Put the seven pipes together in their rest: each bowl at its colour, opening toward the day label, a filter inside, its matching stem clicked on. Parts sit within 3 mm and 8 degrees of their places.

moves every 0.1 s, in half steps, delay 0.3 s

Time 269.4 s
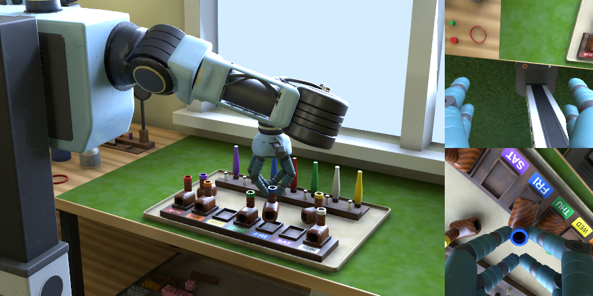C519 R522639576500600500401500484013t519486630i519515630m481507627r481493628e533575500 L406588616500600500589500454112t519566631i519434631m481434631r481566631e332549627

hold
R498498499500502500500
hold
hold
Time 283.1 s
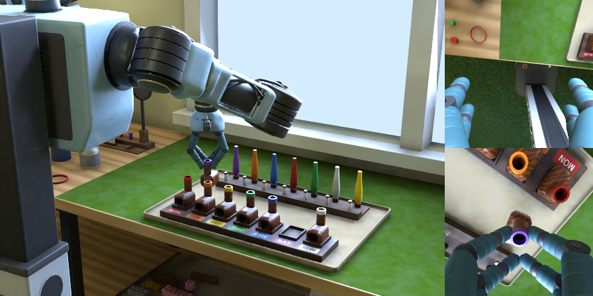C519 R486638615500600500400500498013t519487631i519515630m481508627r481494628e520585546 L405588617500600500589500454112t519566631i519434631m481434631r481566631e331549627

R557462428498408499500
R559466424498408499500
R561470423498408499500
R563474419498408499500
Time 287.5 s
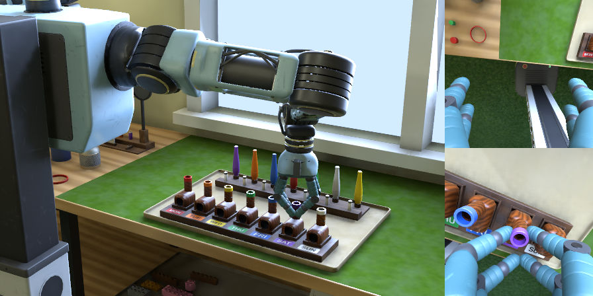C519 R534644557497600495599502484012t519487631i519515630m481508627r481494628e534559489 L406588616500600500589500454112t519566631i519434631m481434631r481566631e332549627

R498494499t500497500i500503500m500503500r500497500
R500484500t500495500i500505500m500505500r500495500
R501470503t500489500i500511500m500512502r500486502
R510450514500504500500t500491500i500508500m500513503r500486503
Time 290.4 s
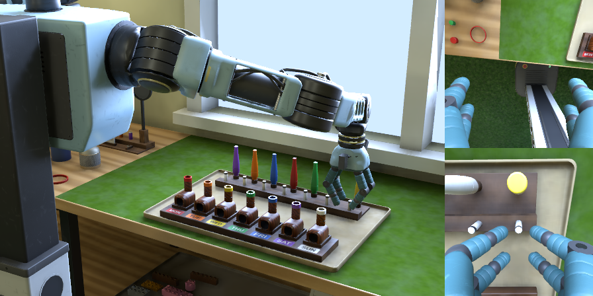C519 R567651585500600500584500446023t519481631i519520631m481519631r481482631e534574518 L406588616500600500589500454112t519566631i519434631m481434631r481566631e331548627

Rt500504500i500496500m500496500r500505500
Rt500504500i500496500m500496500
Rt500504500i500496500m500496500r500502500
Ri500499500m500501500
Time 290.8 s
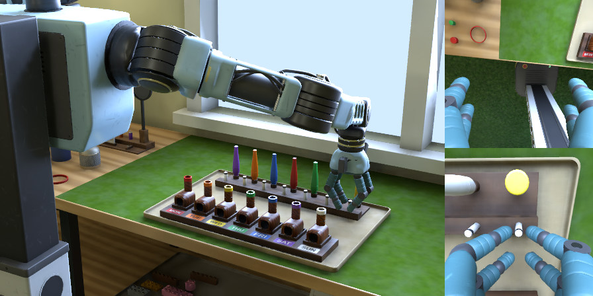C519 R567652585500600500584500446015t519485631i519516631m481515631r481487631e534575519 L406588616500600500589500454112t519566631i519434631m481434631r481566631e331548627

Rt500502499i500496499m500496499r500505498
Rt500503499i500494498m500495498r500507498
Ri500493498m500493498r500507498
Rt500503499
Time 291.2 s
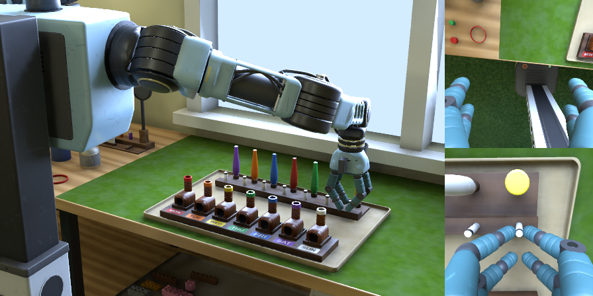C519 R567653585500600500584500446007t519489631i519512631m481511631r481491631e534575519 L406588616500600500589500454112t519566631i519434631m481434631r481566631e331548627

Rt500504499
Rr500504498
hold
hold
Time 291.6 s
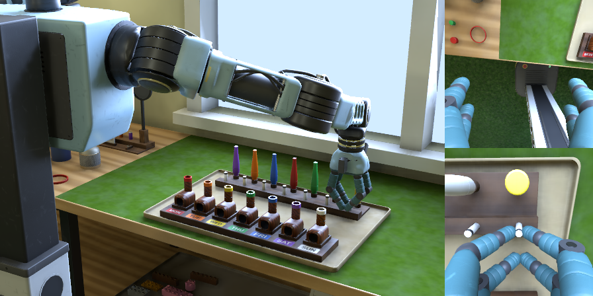C519 R567653585500600500584500446005t519489631i519511631m481508630r481495630e534575519 L406588616500600500589500454112t519566631i519434631m481434631r481566631e331548627

R498490499
R498478499
R498462499
R496448495
R484440480
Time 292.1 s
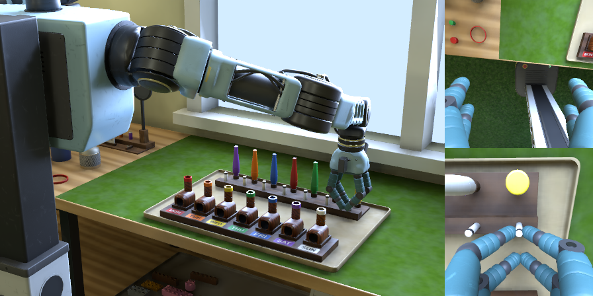C519 R567652585500600500584500446005t519490631i519511631m481508630r481495630e534575519 L406588616500600500589500454112t519566631i519434631m481434631r481566631e331548627

R471438457
R452438428
R437440403
R424444386
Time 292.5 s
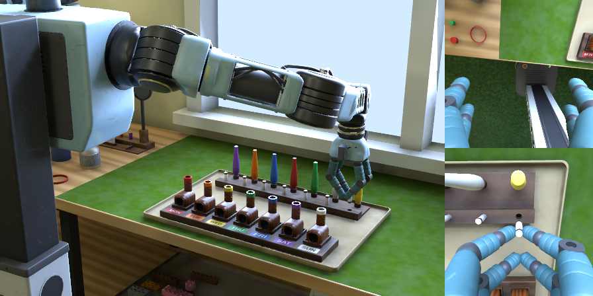C519 R566643583500600500584500446005t519490631i519511631m481508630r481495630e535572516 L406588617500600500589500454112t519566631i519434631m481434631r481566631e331548627

R422450382
R426466391
R433482406
R449494428
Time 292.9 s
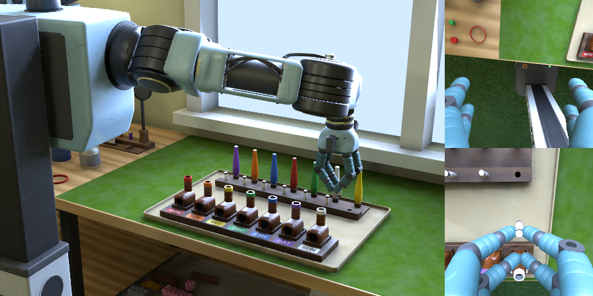C519 R556633567501600501584500446005t519490631i519511631m481508630r481495630e536562497 L406588616500600500589500454112t519566631i519434631m481434631r481566631e331548627

R465500451
R482502473
R492502487
hold
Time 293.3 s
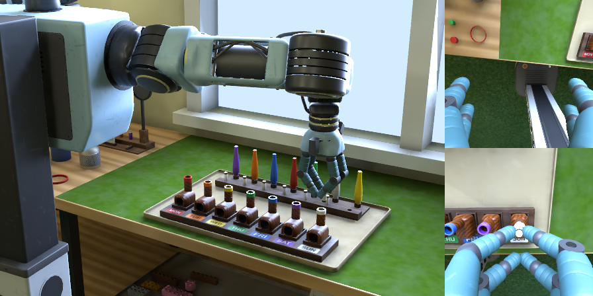C519 R545630551501600501584500446005t519490631i519511631m481508630r481495630e530550481 L406588616500600500589500454112t519566631i519434631m481434631r481566631e332548627

hold
hold
R500504500
R500508500
R500516500498500499500
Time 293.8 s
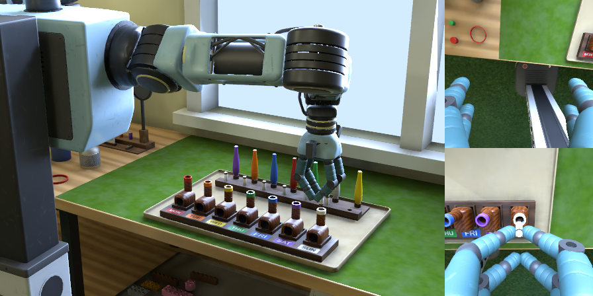C519 R544630549500600500584500446005t519490631i519511631m481508630r481495630e529548479 L406588616500600500589500454112t519566631i519434631m481434631r481566631e332548627

R498520499
R498524499
R498526499501500498500
R498524499
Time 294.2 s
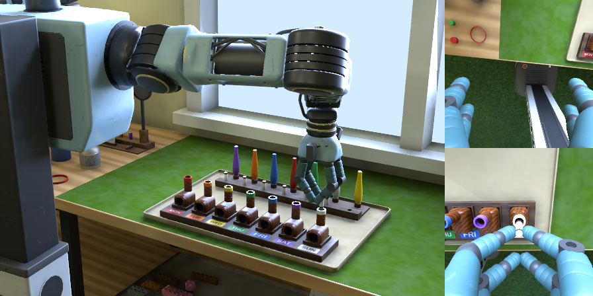C519 R544632549500600500584500446005t519490631i519511631m481508630r481495630e529548480 L406588616500600500589500454112t519566631i519434631m481434631r481566631e332548627

R498520499
R498512499
R498506499
hold
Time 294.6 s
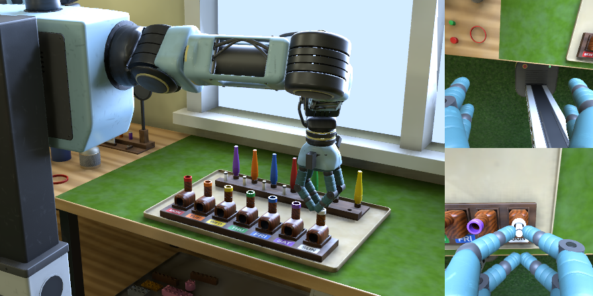C519 R545637549501600500584499446005t519490631i519511631m481508630r481495630e530550481 L406588616500600500589500454112t519566631i519434631m481434631r481566631e332548627

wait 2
Rt500502499i500497499m500498499r500502499
R497494501t500499500i500499500m500499500r500499500
R499484504t500498500i500502500m500502500r500498500
R503474514t500496500i500504500m500505500r500496500
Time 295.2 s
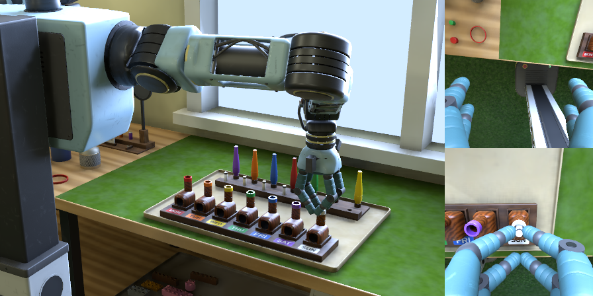C519 R545638549501600500584499446005t519490631i519511631m481508630r481495630e530550481 L406588616500600500589500454112t519566631i519434631m481434631r481566631e332548627

R513468542t500490500i500511500m500511501r500487501
R522468576m500511501r500486501
R527486609i500506500
R525508629m500505500e529576608
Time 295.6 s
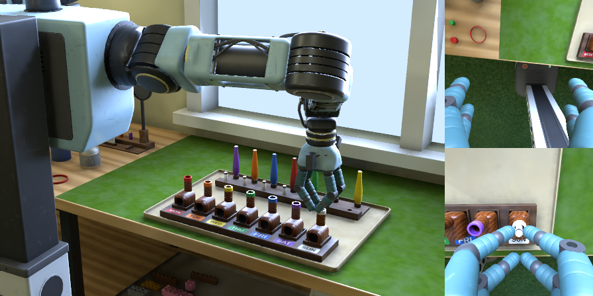C519 R545636550501600500584499446009t519488631i519513631m481510630r481493630e530550481 L406588616500600500589500454112t519566631i519434631m481434631r481566631e332548627

R523536632500500500500r500497500
R522554627
R520562611
R519560591
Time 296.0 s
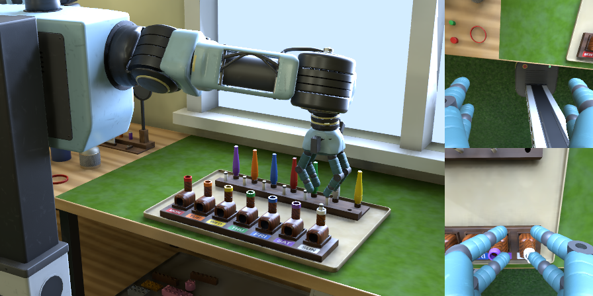C519 R549633564500600500584500446026t519479631i519521631m481520631r481481631e535560494 L406588616500600500589500454112t519566631i519434631m481434631r481566631e332548627

R516546563
R511532541
R508516520
hold
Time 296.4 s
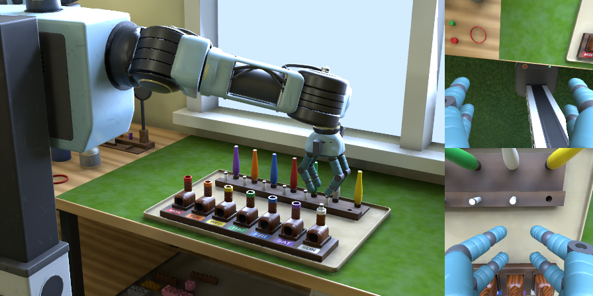C519 R553644587499600499584500446026t519478631i519521631m481521631r481479631e535572515 L406588617500600500589500454112t519566631i519434631m481434631r481566631e332549627

hold
R498500499
hold
R498502499t500505500i500495500m500495500r500505500
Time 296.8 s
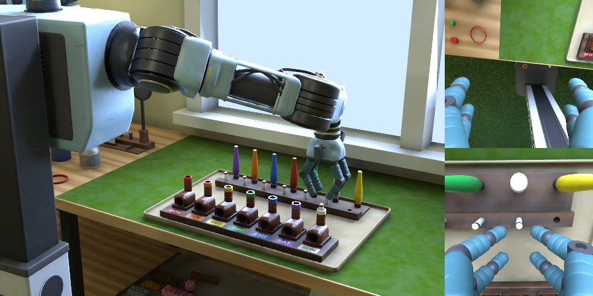C519 R555648592500600499584500446026t519478631i519521631m481521631r481479631e534574521 L406588616500600500589500454112t519566631i519434631m481434631r481566631e331549627

R498514499
R499528497t500505500i500495500r500505500
R499528497t500506500i500494500m500495500r500505500
R498518499t500505500i500495500m500495500r500505500
R498508499t500506500i500495500r500505500
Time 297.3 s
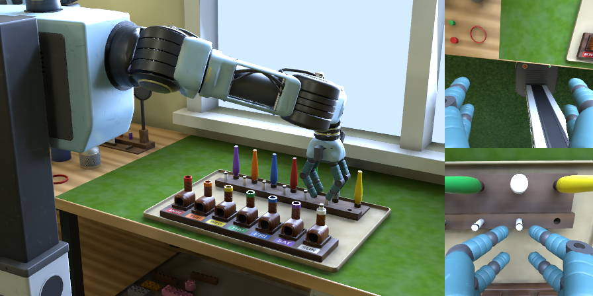C519 R555649593500600500584500446020t519482631i519518631m481519631r481482631e534575521 L406588616500600500589500454112t519566631i519434631m481434631r481566631e331549627

Ri500495500m500495500r500505500
Rt500502499i500497499m500498499r500502499
Rt500504498i500493497m500494498r500506498
hold
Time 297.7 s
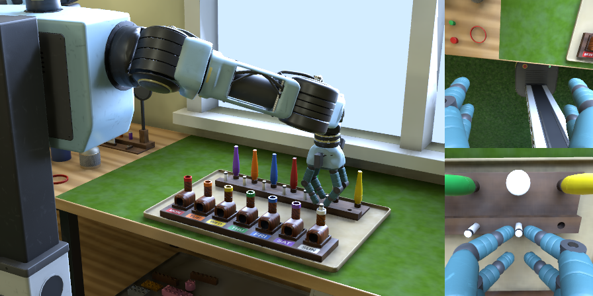C519 R555653593500600500584499446009t519488631i519513631m481513631r481487631e533576522 L406588616500600500589500454112t519566631i519434631m481434631r481566631e331549627

R498496499t500505498i500493497m500495498r500505498
R498488499i500494498
R498478499
R497462498
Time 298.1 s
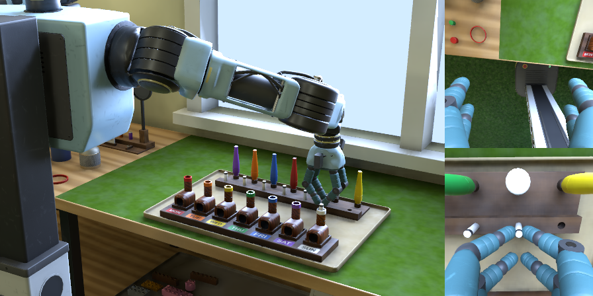C519 R555653592500600500584499446005t519489631i519511631m481509630r481492630e533576522 L406588616500600500589500454112t519566631i519434631m481434631r481566631e331549627

R496450495
R485440478
R473436458
R452438428
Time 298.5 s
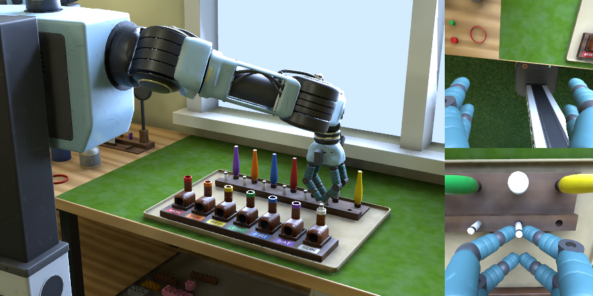C519 R555650593501600500584499446005t519490631i519511631m481507629r481493629e534575521 L406588616500600500589500454112t519566631i519434631m481434631r481566631e331549627

R437440403501500503500
R426444387
R422450382
R427466389
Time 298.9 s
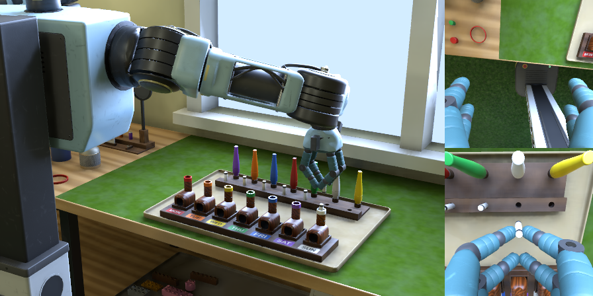C519 R551639587501600500584499446005t519490631i519511631m481507629r481493629e536570512 L406588617500600500589500454112t519566631i519434631m481434631r481566631e331549627

R434482404
R449496428
R465502451
R482502473
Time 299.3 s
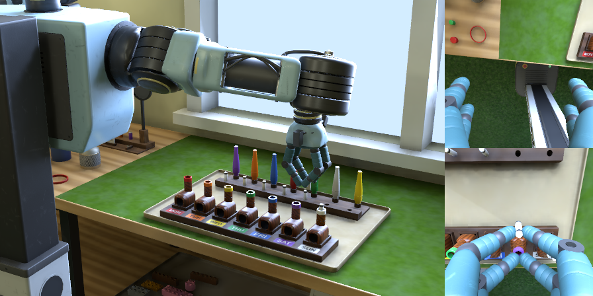C519 R539631567501600501584500446005t519490631i519511631m481507629r481493629e535559492 L406588616500600500589500454112t519566631i519434631m481434631r481566631e332549627

R492500487
hold
hold
hold
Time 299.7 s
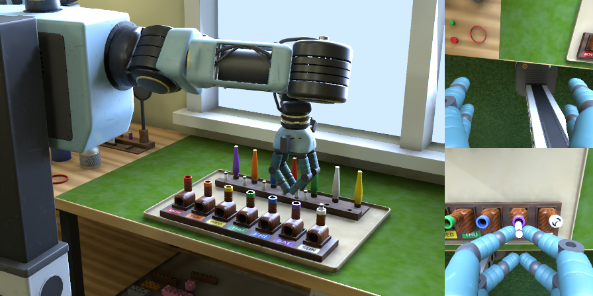C519 R532630557500600501584500446005t519490631i519511631m481507629r481493629e532553484 L406588616500600500589500454112t519566631i519434631m481434631r481566631e332549627

R499504502497500498500
R499510504494500494500
R499516504
R499520502
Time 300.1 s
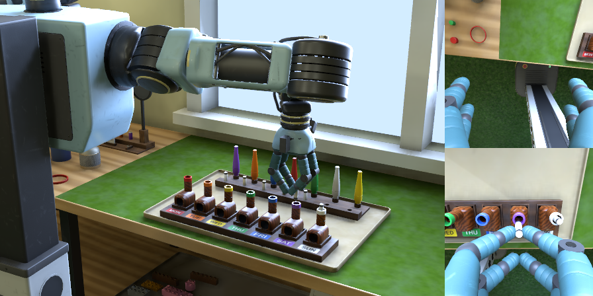C519 R532630557500600500584500446005t519490631i519511631m481507629r481493629e532552484 L406588616500600500589500454112t519566631i519434631m481434631r481566631e332549627

R498524499
R497526498
R498524499
R498522499
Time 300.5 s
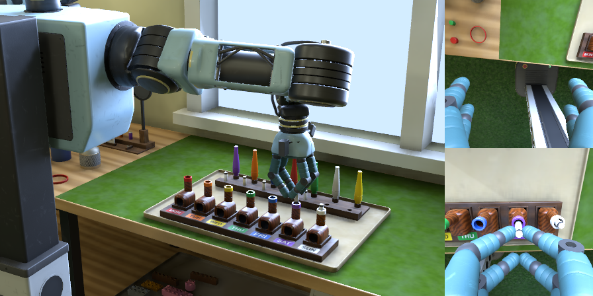C519 R532633558502600498584497446005t519490631i519511631m481507629r481493629e533555486 L406588617500600500589500454112t519566631i519434631m481434631r481566631e332549627

hold
hold
hold
hold
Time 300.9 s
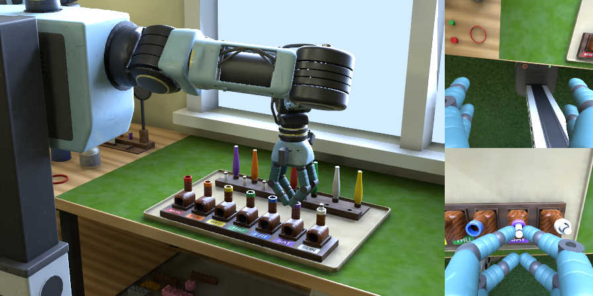C519 R532638558502600498584497446005t519490631i519511631m481507629r481493629e533556487 L406588616500600500589500454112t519566631i519434631m481434631r481566631e332549627

Rt500502500i500496499m500499500r500501500
R498496499t500501500i500500499m500500501r500499500
R501486503t500498500i500502500m500502500r500498500
R504474512t500496500i500504500m500504500r500496500
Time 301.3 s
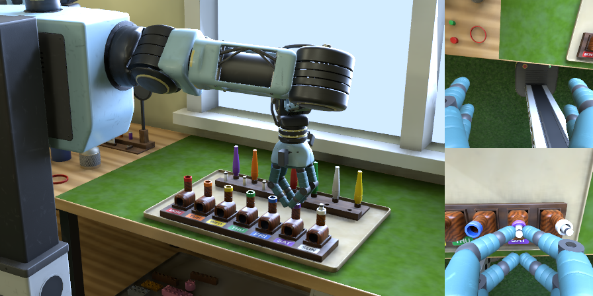C519 R532638558502600498584497446005t519490631i519511631m481507629r481493629e533556487 L406588616500600500589500454112t519566631i519434631m481434631r481566631e332549627

R515466543t500489500i500510500m500510500r500489501
R523468578m500511501r500489501
R527486609502500501500i500507500m500509501r500490501
R525508626503500502500i500503500m500506501r500494501e516560611
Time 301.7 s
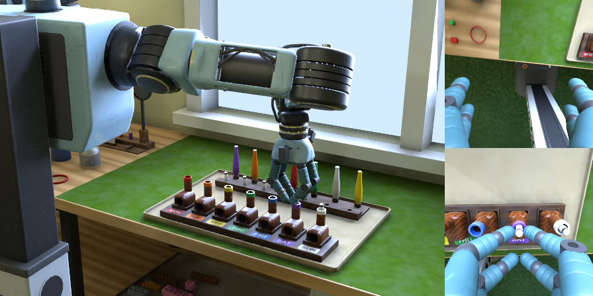C519 R533636559502600498584497446011t519487631i519514631m481510629r481491629e533556487 L406588616500600500589500454112t519566631i519434631m481434631r481566631e332549627

R524536631503500502500
R523556625
R521564610503500499500r500499500
R520560590r500499500
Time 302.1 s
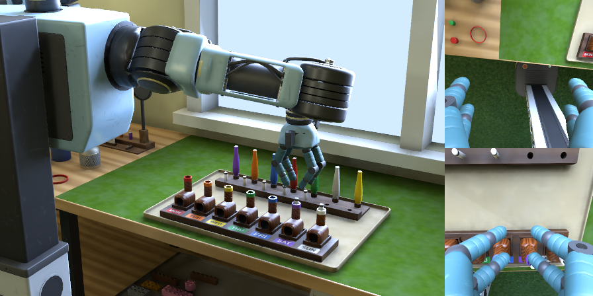C519 R537634575501600498584498446027t519478631i519522631m481519630r481481630e536565500 L406588616500600500589500454112t519566631i519434631m481434631r481566631e332549627

R518546564
R514532540
R508518520
hold
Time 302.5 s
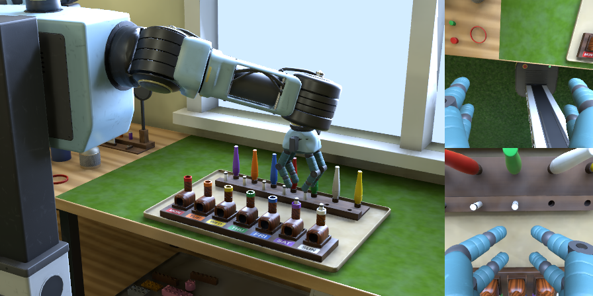C519 R541645596499600498584500446027t519478631i519522631m481521631r481479631e534574520 L406588617500600500589500454112t519566631i519434631m481434631r481566631e332549627

hold
hold
R499514497t500505500i500495500m500496500r500505500
R499528497502500501500
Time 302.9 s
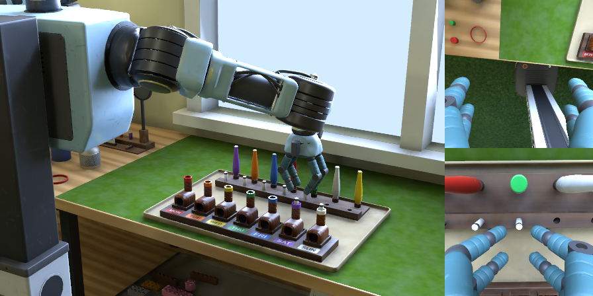C519 R543648600500600499584500446027t519478631i519522631m481521631r481479631e532577526 L406588616500600500589500454112t519566631i519434631m481434631r481566631e331549627

R499528497t500505500i500495500
R498518499t500505500i500495500m500496500r500505500
Rt500505500i500495500m500496500r500505500
Rt500505500i500495500
Rt500505500i500495500m500496500r500505500
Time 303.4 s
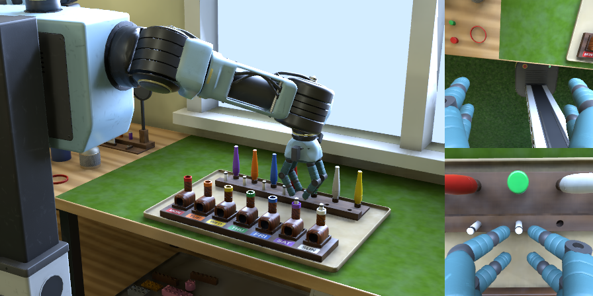C519 R543652600500600500584500446018t519483631i519518631m481517631r481483631e532578527 L406588616500600500589500454112t519566631i519434631m481434631r481566631e331549627

Ri500496500m500496500r500504500
hold
R499498497t500502499i500496498m500498499r500502499
R499490497t500505498i500492497m500496498r500505498
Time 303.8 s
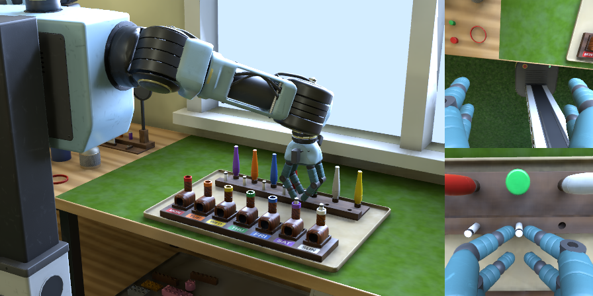C519 R543653600500600500584500446008t519488631i519513631m481514631r481488631e532578527 L406588616500600500589500454112t519566631i519434631m481434631r481566631e331549627

R499478497
R498462499t500505498i500492497m500496499r500505498
R496450495t500505498
R484440480
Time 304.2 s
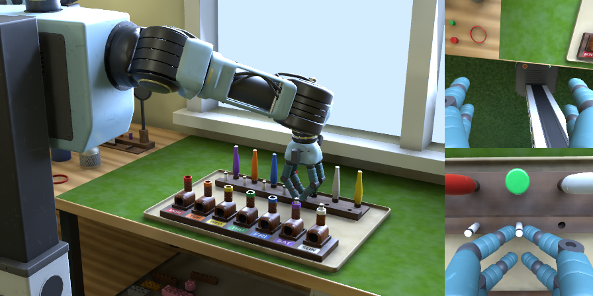C519 R543653600500600500584500446006t519489631i519512631m481511630r481491631e532578527 L406588616500600500589500454112t519566631i519434631m481434631r481566631e331549627

R471438457
R453438426
R437440403
R426444387
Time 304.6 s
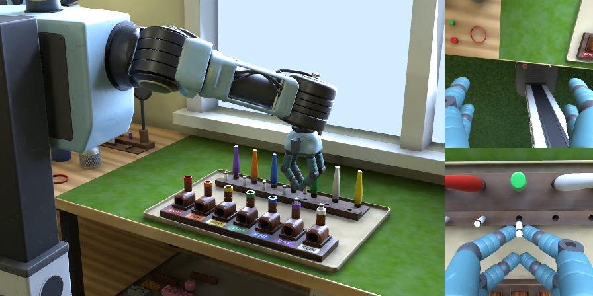C519 R542645599500600500584500446005t519490631i519511631m481508629r481494629e533575524 L406588617500600500589500454112t519566631i519434631m481434631r481566631e331549627

R424450383
R427466389
R435482402
R450496427
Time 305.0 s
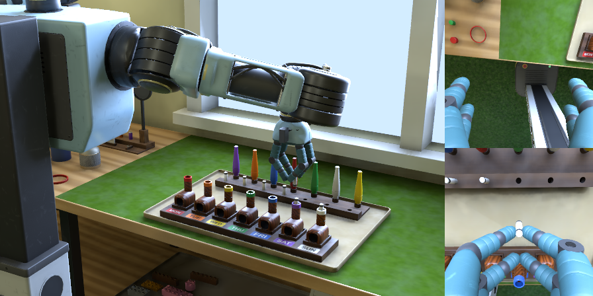C519 R533634585501600501584500446005t519490631i519511631m481508629r481494629e536568508 L406588616500600500589500454112t519566631i519434631m481434631r481566631e331549627

R465502451
R482504473
hold
hold
